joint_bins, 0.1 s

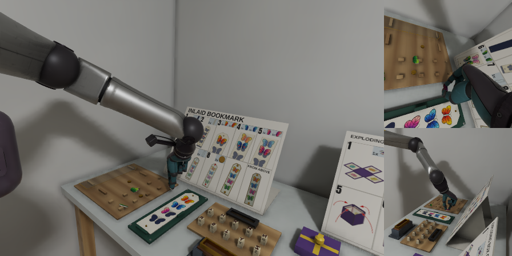R joints -20 101 -65 75 -50 -71 78, 613 -76 47, -11 3 -99, 86 51 -8, 4, tips 15 34 124, 15 62 126, 7 44 67, -10 41 59, -22 41 54. Torso joints 872. Base. Camera -6 -306 423, 93 25 -26, 27 -96 4

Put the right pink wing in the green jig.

132 130 125 123 124 119 121 0 128 128 128 128 128 128 128 128 128 128 128 128 128 128 128 128 128 128 128
